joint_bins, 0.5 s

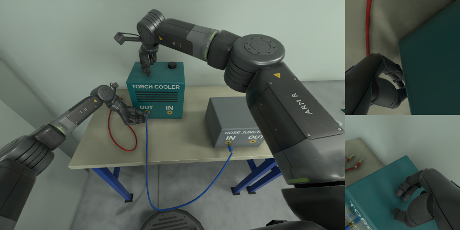R joints 104 4 -96 51 -98 64 -142, 651 18 255, -1 1 -100, 98 22 -1, 22, tips 14 27 125, 24 65 126, 6 64 125, -10 40 66, -21 40 59. L joints 66 26 -66 62 -83 75 -70, 557 56 57, -10 -94 -31, -5 -31 95, 5, tips 15 -38 124, 24 -58 126, 6 -58 126, -10 -43 56, -22 -42 51. Torso joints 330. Base. Head -9 46. Camera 74 -11 563, 68 -11 -73, -15 -99 0

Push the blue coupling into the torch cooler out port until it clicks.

128 128 128 127 128 128 127 76 129 129 127 128 126 128 129 129 128 128 128 128 128 128 128 129 126 128 123 128 129 126 0 128 128 128 128 128 128 128 128 128 128 128 128 128 128 128 128 128 128 128 128 128
